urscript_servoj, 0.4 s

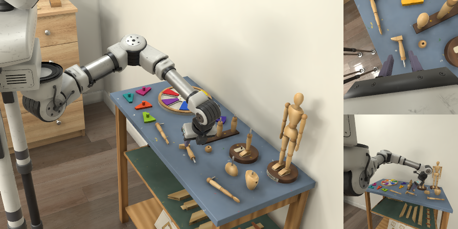R joints -36 104 106 100 90 99 -155, 736 4 78, -3 50 -87, 100 6 0, 41. Torso joints 634. Base. Camera 360 -1217 993, 20 82 -53, 98 -21 4
servoj([-0.6225, 1.8237, 1.8499, 1.7525, 1.5793, 1.7320, -2.7127])
rq_move(160)
set_torso([0.634])
set_base([0.000, 0.000, 0.0000])

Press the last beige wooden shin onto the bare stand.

servoj([-0.6275, 1.7993, 1.8699, 1.7497, 1.6056, 1.7149, -2.7125])
